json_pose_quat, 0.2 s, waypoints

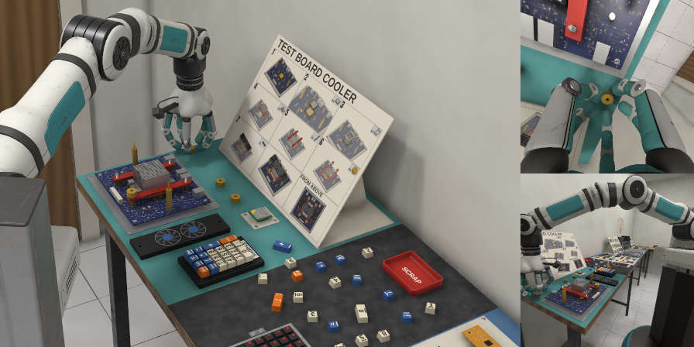R 738 -234 29, 0 0 -100, 100 -5 0, 38, tips 0 -27 146, 25 -9 147, 16 22 147, -16 21 146, -25 -8 146. Base. Camera -953 -409 1085, 83 1 -56, 3 -100 4
{"arm": {"position": [0.738, -0.234, 0.029], "rotation": [0.001, -0.725, -0.689, 0.001], "gripper": 0.038, "thumb": [0.000, -0.027, 0.146], "index": [0.025, -0.009, 0.147], "middle": [0.016, 0.022, 0.147], "ring": [-0.016, 0.021, 0.146], "little": [-0.025, -0.008, 0.146]}, "base": [0.000, 0.000, 0.000]}

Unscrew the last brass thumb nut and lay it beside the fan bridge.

{"arm": {"position": [0.728, -0.229, 0.063], "rotation": [-0.004, -0.771, -0.637, 0.002], "gripper": 0.039, "thumb": [0.000, -0.028, 0.146], "index": [0.026, -0.008, 0.147], "ring": [-0.017, 0.022, 0.147], "little": [-0.026, -0.008, 0.146]}}
